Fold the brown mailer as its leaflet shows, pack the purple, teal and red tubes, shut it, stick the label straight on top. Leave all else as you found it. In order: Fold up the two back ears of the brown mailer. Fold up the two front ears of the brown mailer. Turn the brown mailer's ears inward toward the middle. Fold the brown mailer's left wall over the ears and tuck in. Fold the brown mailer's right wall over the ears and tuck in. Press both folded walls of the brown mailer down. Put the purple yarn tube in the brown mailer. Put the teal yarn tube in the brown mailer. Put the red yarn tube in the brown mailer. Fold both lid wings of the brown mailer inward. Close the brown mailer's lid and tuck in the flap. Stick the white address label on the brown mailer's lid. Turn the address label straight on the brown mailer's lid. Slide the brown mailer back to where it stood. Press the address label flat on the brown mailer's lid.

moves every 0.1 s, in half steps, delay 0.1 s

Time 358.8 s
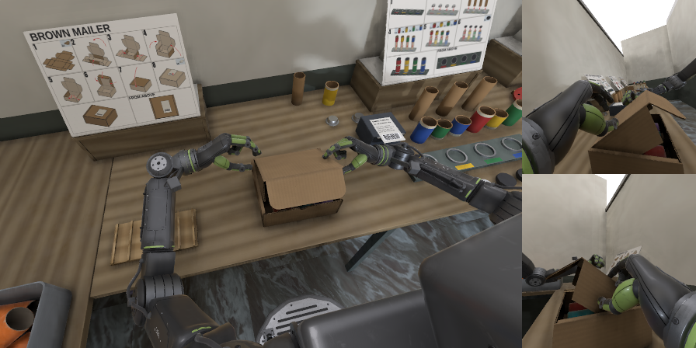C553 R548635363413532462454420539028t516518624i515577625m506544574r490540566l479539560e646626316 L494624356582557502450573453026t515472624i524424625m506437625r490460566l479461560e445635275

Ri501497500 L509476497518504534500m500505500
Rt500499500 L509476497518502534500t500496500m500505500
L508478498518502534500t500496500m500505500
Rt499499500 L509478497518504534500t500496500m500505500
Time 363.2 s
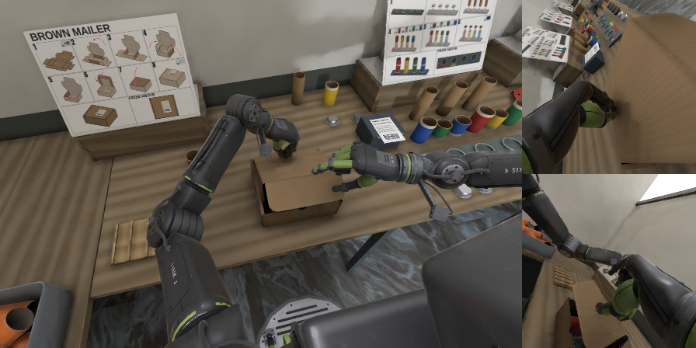C553 R533611331426566510434425509043t515507624i515586625m506544574r490540566l479539560e658582322 L516638373498599510405501469000t516457624i524447625m507449626r490459561l478460555e457614302

R470510495
hold
hold
hold
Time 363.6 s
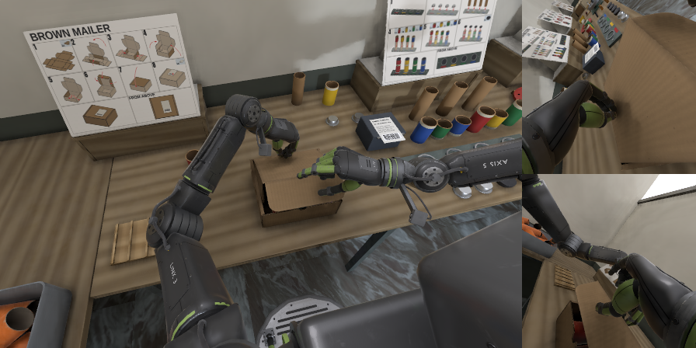C553 R529613331426567510434425509043t515507624i515586625m506544574r490540566l479539560e654580325 L516638373498599510405501469000t516457624i524447625m507449626r490459561l478460555e456614302

hold
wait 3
R498496496
hold
hold
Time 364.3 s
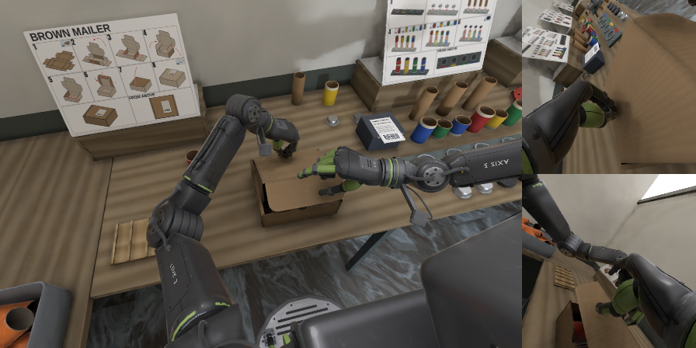C553 R529612331426567510434425509043t515507624i515586625m506544574r490540566l479539560e653579326 L516638372498599510405501469000t516457624i524447625m507449626r490459561l478460555e456614302

hold
R494514498
R489530502500502500500
R489536509 L499500497
R490532515
